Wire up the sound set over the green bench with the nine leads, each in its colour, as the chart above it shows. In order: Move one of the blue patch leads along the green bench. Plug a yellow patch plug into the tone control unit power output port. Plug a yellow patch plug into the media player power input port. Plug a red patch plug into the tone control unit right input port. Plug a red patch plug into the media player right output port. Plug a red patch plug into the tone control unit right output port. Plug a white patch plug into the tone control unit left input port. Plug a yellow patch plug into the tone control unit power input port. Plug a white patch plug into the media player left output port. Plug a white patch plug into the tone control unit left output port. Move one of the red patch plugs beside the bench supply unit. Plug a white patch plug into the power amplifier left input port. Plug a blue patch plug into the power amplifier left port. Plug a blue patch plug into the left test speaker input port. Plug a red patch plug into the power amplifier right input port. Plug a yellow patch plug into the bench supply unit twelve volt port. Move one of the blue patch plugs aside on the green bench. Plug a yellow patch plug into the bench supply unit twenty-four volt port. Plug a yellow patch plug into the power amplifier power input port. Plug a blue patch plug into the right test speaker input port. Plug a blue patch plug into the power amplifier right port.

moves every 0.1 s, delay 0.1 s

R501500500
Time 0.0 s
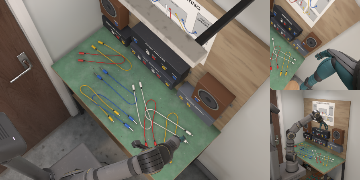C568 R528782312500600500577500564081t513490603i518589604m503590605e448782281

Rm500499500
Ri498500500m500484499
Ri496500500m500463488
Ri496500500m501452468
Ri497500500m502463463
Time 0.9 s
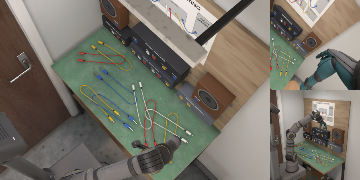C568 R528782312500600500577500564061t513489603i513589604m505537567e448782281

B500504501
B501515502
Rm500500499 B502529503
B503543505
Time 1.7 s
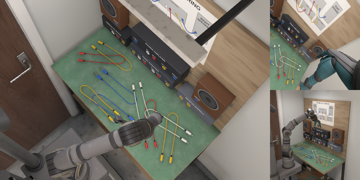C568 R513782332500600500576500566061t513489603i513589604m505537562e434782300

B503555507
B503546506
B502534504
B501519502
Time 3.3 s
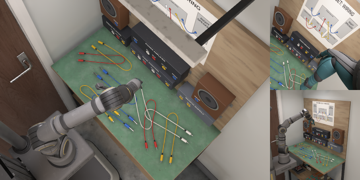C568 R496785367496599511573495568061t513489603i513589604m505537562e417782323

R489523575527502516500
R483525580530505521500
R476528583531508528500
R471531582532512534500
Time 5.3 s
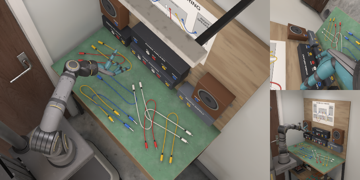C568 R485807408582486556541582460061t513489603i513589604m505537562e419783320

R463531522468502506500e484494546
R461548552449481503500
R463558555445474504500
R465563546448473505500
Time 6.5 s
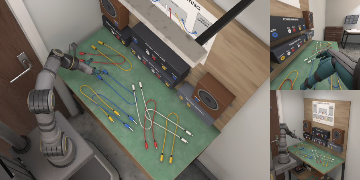C568 R454857429554568549564504423061t513489603i513589604m505537562e411787358

hold
hold
hold
hold
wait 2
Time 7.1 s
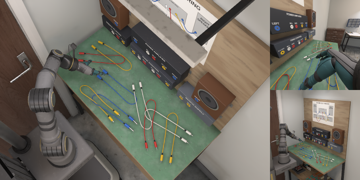C568 R452861430551573546568500426061t513489603i513589604m505537562e411787359

R502499499
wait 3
R502500500
R504502501500497499500t500506501i500495501
R507504502500494497500t500509500i499490498
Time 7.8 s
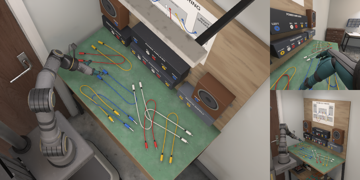C568 R452861429551573546567500426061t513489603i513589604m505537562e411787359

R510507503500490494500t500511496i500488494
R512509505500487492500t500513489i500486487
R515512506500484490500t500512487i500489488
R517513507501482489500t500510490i500490493
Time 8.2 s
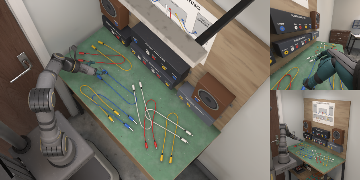C568 R455863431550570551575496434041t513502600i513574599m505537562e412787359

R517512506501480490500t501511495i501490498
R515511505502479492500t501510498i502489500
R514509504502478493500t501512500i501495500
R513509504502477495500t501508500i501495500
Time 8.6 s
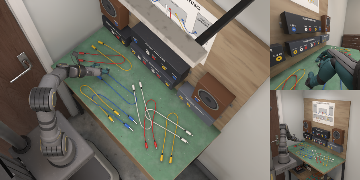C568 R460867434545563563587486452021t514516591i514561592m505537562e412788360

R512508503502477495500t500499500i500498499
R512507503503477496500t500501498i501492497m500500498
R511507502503478496500t500497499i500498500m500499500
R511507502503478496500t500503500m500500501
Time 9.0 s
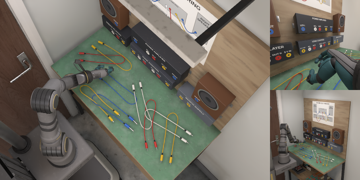C568 R464870436530559575596481477013t514521591i515555591m505537562e414787359

R509508501503477496500t500503499i500498500m500500501
R508508501503477497500t501509497i502491496m500500498
R506508500502477499500t500501500i500501500m500501500
R505508499499477501500m500500501
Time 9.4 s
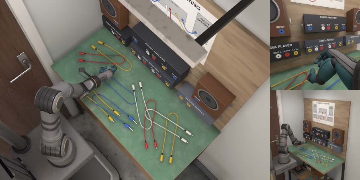C568 R467872437511555583597477503007t514525589i515551590m505536562e419788360

R504507497496477503500t500497502m500500501
R502507495494478504500
R500507494493478504500
R499507493493478503500
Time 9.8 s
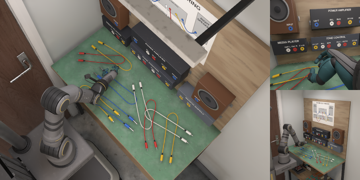C568 R467875436487558581593480530009t515524590i515555591m505536562e425788359

R499507493492478503500
R498508492492478502500
R496511491491478502500
R494513489490478502500
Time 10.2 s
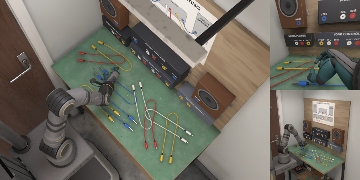C568 R466878433465564569583487554010t515524590i515555591m505536562e429789357

R493515488489480501500
R492516488489482501500
R491520492491486500500
R491523496494490500500
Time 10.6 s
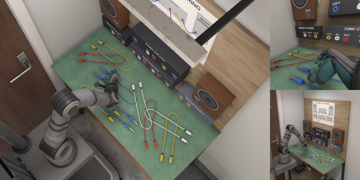C568 R463884429449570550567496574010t515524590i515555591m505536562e433791358

R492522500
R494518501
R496511502
R498507501
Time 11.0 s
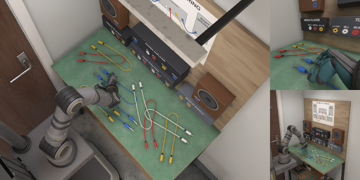C568 R460891428445573541560500580010t515524590i515555591m505536562e436794362

R499503501
hold
hold
hold
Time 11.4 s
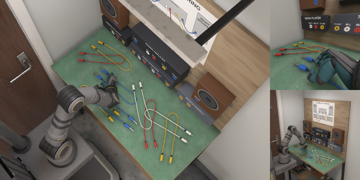C568 R459893428445573541560500580010t515524590i515555591m505536562e437795363

R496505503
R491510507500499500500
R490513508
R493512506
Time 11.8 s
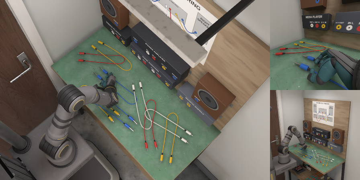C568 R457895430445573541560500580010t515524590i515555591m505536562e437795364

R496511503
R498510501
R499507500
hold
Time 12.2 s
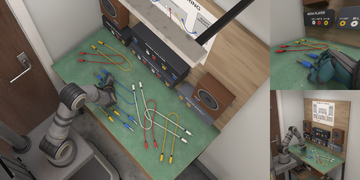C568 R455899431445573541560500580010t515524590i515555591m505536562e438798367

hold
Rt500503500i500498500
Rt500505500i500496500
Ri500496500
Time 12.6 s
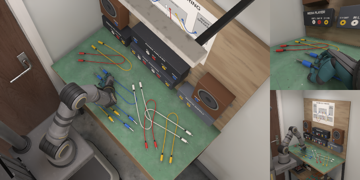C568 R455900431445573541560500580009t515524590i515555591m505536562e438798367

Ri500496500
Ri501496500
Ri501496500
Rt499502500i500495500
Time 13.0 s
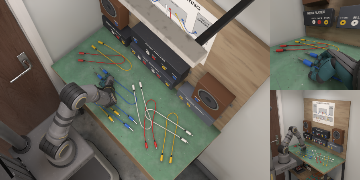C568 R455900431445573541560500580002t515529590i515549591m505536562e438798367

Rt499503500i500496500
Rt499504500i500496500
Rt500499500i500499500
Rt501507496i502493496m500500499
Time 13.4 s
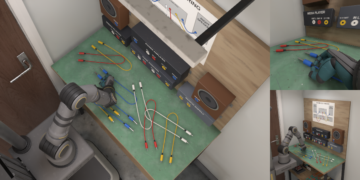C568 R455900431445573541560500580000t515530591i516546592m505536562e438798367

Rt502514492i503487491m500500497
hold
R501495499t501509496i501492495m500500497
R502491498t500507496i501493496m500500497
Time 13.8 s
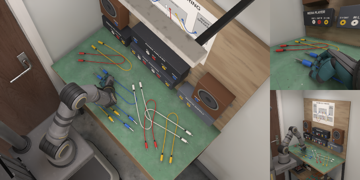C568 R455900431445573541560500580000t515531590i516544591m505537560e438798367

R504485497e492491493
R505481496t501508496m500500497
R505478496
R505478496
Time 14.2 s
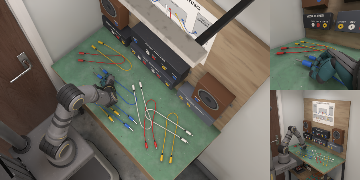C568 R457895430445573541560500580000t515531590i516544591m505537557e436796365

R504484497m500500498
hold
hold
Rm500501498
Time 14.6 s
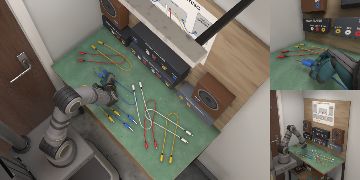C568 R458890429445573541560500580000t515531590i516544591m506537555e434793361

hold
R499500500
R490500499500498500500
R479500498500497500500
R465500498500495500500
R455501500500494500500
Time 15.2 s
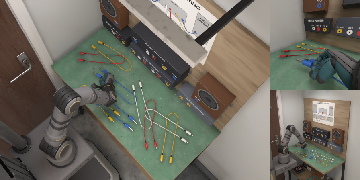C568 R454890429444573540558500581000t515531590i516544591m506538553e433792361

R447504503500492500500
R442506506500491500500
R445506507500491501500
R453506506500493501500
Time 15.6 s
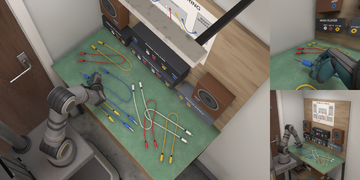C568 R437891429441573535551500586000t515531590i516544591m506538553e429790360

R464506505500494500500
R474507504500496500500
R484510502500497500500
R491513501
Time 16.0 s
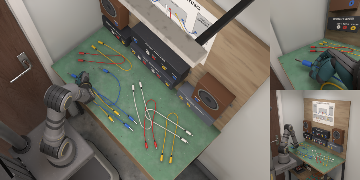C568 R422893431439573530544500590000t515531590i516544591m506538553e426791362

R496515500
R499514500
R501510500t501505498i501497498m500499502
Rt500498500i500505500m500500505
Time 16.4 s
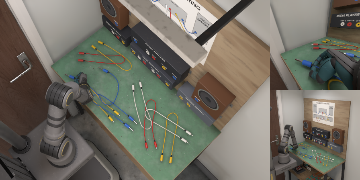C568 R419898431438573529543500590000t515531590i516544591m506538553e426793367

Rt500494501i499510501m500498507
Rt499492501i498510501m500499507
Ri498507500m500500505
Rt500497500i499503500
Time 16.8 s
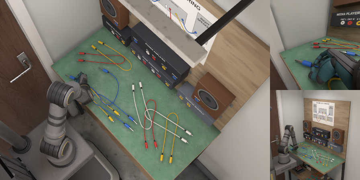C568 R420900431438573529543500590005t515527591i515552592m506536560e427794368

Rm500501502
R501498499
R505492497
R510485495i500499500m499500501
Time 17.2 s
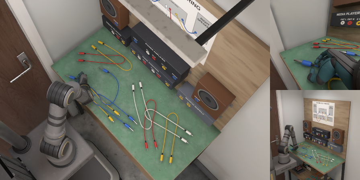C568 R420900431438573529543500590010t515524591i514555592m506537562e427794368

R512482494
R511484495m500500499
R507490497m500500499
hold
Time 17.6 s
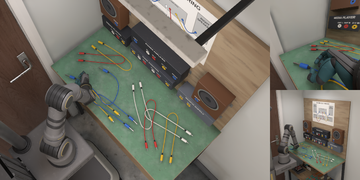C568 R423894430438573530543500590010t515524591i514555592m505537563e427791363

R501498499
hold
hold
R509498501
R518497503
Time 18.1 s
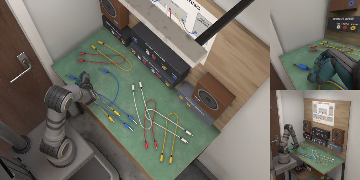C568 R424893429438573529543500590010t515524591i514555592m505537562e426790362

R529495505
R537494507e509505504
R547493508
R554492509
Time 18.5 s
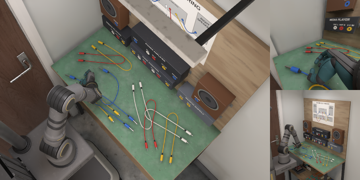C568 R432892431438573529543500590010t515524591i514555592m505537562e429791362

R560491510
R561491510500499500500
R560491510
R555493510
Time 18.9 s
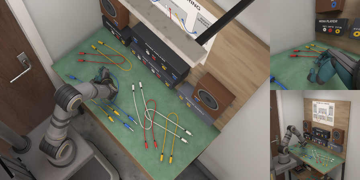C568 R452889435438573529543500590010t515524591i514555592m505537562e435795365

R542501509
R526511508
R511516506
R502515504
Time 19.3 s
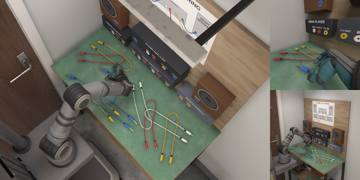C568 R467889438438573528542501591010t515524591i514555592m505537562e442802368

R498510502
R498506501
hold
hold
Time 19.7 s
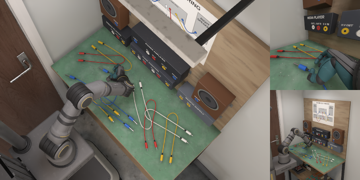C568 R468893439438573529542500591010t515524591i514555592m505537562e444804370

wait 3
R500500500
R499500500
hold
hold
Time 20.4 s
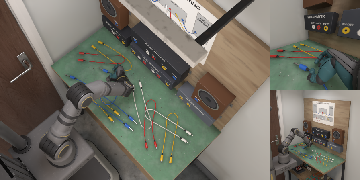C568 R468894440438573529542500591010t515524591i514555592m505537562e444804370

hold
R495504502500499500500
R490509504
R489513505500498500500
R492512504
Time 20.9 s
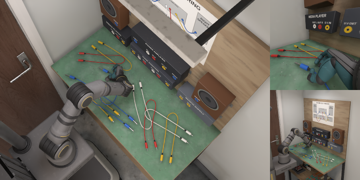C568 R466895440438573528542500591010t515524591i514555592m505537562e444805371

R496511502
R498509501
R499506500
R500503500
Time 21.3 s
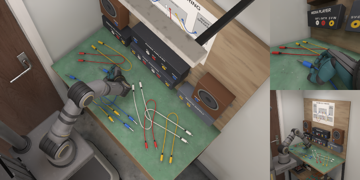C568 R463899441437573527540500591010t515524591i514555592m505537562e444807372

hold
Rt500503500i500497500
Rt500505500i501495500
hold
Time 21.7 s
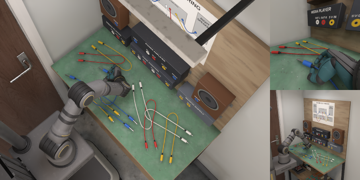C568 R463900442438573528541500591008t515525591i515554592m505537562e445808373

Ri501495500
Ri500495500
Ri500495500
Rt499502500i500495500
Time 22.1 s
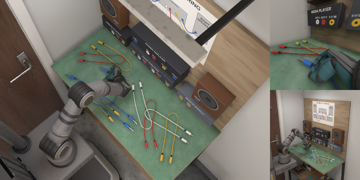C568 R463900441438573528541500591002t515528591i516548592m505537562e445808373

Rt499503500i500495500
Rt499504500i500497500
Rt500507496i501494496m500500499
Rt501514492i503487491m500500497
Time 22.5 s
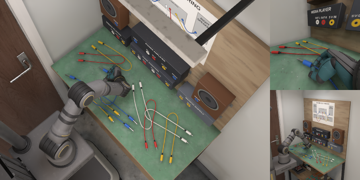C568 R463900441438573528541500591000t515529591i516545592m505537562e445808373

Rt502519488i504483487
R501499499t502516490i504485489m500500497
R501496499t501514492i503487491m500500497
R503491499t501510495i502491494
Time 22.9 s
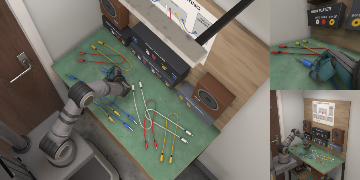C568 R463900441438573527540500591000t515531590i516543591m505537559e445808373

R504485498t500508496i501492496m500500497
R505480497
R506478496i501492495m500500498
R506478496m500500498
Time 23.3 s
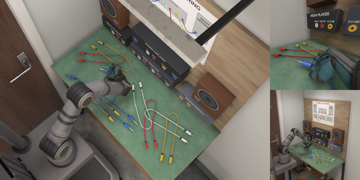C568 R464895441438573528541500591000t515531590i519543592m505537556e444805371

R505485497
hold
Rm500501498
hold
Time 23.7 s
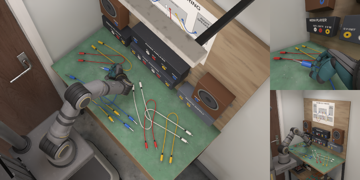C568 R466890440438573527541500591000t514531590i516544592m505537554e442802369

hold
R492500500
R483501500500501500500
R472502500500502500500
R465502500500503500500
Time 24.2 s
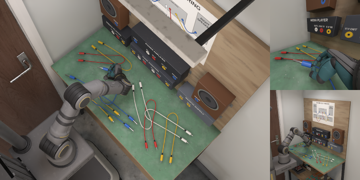C568 R463890440437573528541500591000t514531590i516544592m505538552e441802369

R456503501500504500500
R449504501500504500500
R446504501500504500500
R447504501500503500500
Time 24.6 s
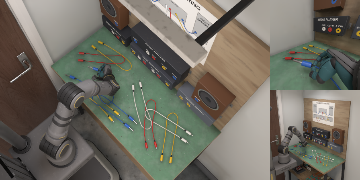C568 R449891441439573531545500589000t514531590i516544592m505538552e435797367

R454504500500503500500
R462504500
R472505500499502501500e486498503
R480506500
